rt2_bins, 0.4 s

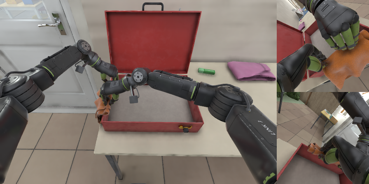R 481 146 118, 1 29 -96, 4 95 29, 3, tips 15 33 124, 22 51 126, 2 51 127, -13 47 122, -28 49 109. L 600 142 113, 0 0 -100, 4 100 0, 2, tips 16 -34 124, 22 -51 126, 4 -51 127, -13 -47 122, -27 -49 110. Base. Head 0 48. Camera 103 1 613, 67 0 -74, 0 -100 0

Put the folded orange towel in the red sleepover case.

0 127 90 108 136 128 128 255 128 128 128 128 128 128 128 128 128 128 128 128 128 128 128 127 91 108 132 128 128 255 128 128 128 128 128 128 128 128 128 128 128 128 128 128 128 128 128 128 128 128
